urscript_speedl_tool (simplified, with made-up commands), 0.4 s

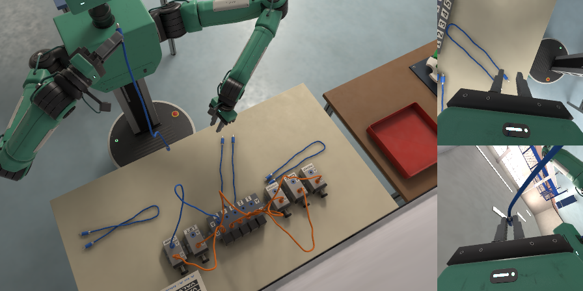R -250 627 579, 65 -17 74, -20 90 38, 13. L -17 1208 650, -30 93 -23, -62 0 79, 28. Base. Camera 1389, 0 91 42, 100 1 0

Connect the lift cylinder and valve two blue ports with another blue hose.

right: speedl(in_tool([0.103, 0.157, 0.121, 0.00, 0.00, 0.00]), a=5)
right: rq_move(255)
left: speedl(in_tool([-0.001, 0.000, 0.000, 0.00, 0.00, 0.00]), a=5)
left: rq_move(189)
set_base([0.000, 0.000, 0.000])
